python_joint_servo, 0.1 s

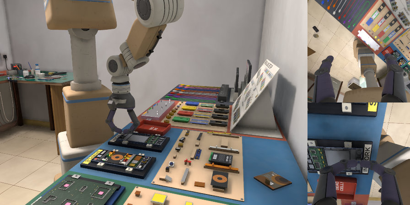R joints 25 54 -106 116 -22 -58 -18, 66 -288 825, 0 0 -100, -73 69 0, 5, tips 0 -11 130, 0 10 130. L joints 133 1 -116 81 -73 46 -103, 397 99 1287, 0 0 -100, 0 -100 0, 126, tips 0 75 146, 0 -74 147. Torso joints 687. Base. Camera -168 -1044 1145, 41 88 -26, 91 -42 0
right.servo_j([0.435, 0.935, -1.855, 2.032, -0.385, -1.013, -0.311])
right.gripper.move(0.005)
right.move_thumb(0.000, -0.011, 0.130)
right.move_index(0.000, 0.010, 0.130)
left.servo_j([2.326, 0.019, -2.024, 1.417, -1.279, 0.809, -1.800])
left.gripper.move(0.126)
left.move_thumb(0.000, 0.075, 0.146)
left.move_index(0.000, -0.074, 0.147)
torso.move(0.687)
base.move(0.000, 0.000, 0.000)

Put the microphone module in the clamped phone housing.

right.servo_j([0.429, 0.928, -1.860, 2.015, -0.363, -1.005, -0.327])
right.gripper.move(0.000)
right.move_thumb(0.000, -0.008, 0.128)
right.move_index(0.000, 0.005, 0.128)
